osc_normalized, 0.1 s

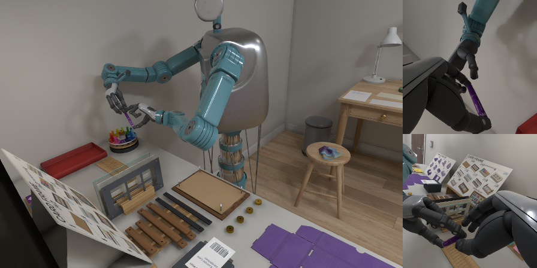R 501 80 1080, -41 33 -85, 28 93 23, 24, tips 15 28 124, 24 66 126, 6 66 125. L 473 99 1039, 87 -15 -47, -40 33 -85, 44, tips 16 -7 125, 15 -87 125, 7 -45 63. Base. Camera 234 1212 1496, -6 -89 -46, -99 11 -8

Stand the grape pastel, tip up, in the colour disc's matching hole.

[-0.012, 0.011, -0.031, 0.000, 0.000, 0.000, 0.51, 0.000, 0.000, 0.000, 0.000, 0.000, 0.000, 0.000, 0.000, 0.000, 0.000, 0.000, 0.000, 0.000, 0.000, 0.000, 0.40, 0.000, 0.000, 0.000, 0.000, 0.000, 0.000, 0.000, 0.000, 0.000, 0.000, 0.000, 0.000]
